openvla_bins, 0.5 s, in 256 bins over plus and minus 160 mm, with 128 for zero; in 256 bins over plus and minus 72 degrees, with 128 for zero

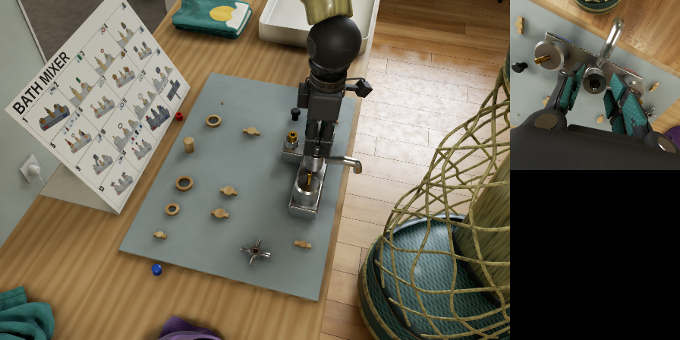R 127 -62 907, -1 63 78, -13 77 -63, 44. Camera 797, 0 -63 -78

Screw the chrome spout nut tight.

128 128 128 129 96 88 9
